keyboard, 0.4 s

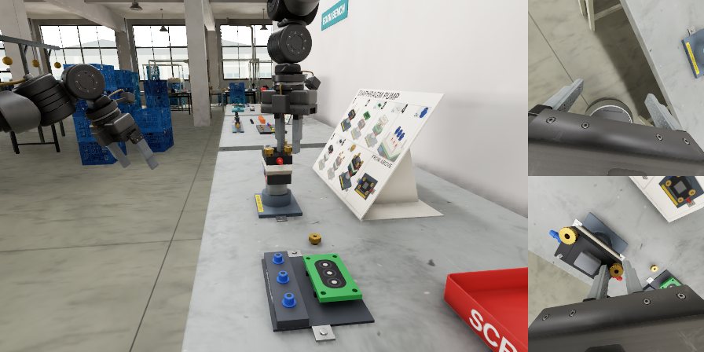R 51 142 675, 0 100 0, 85 0 -53, 27. L -310 187 734, 32 91 27, 81 -11 -58, 110. Base. Camera 298, -1 29 96, 100 2 0

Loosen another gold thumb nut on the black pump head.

R> e20 x27
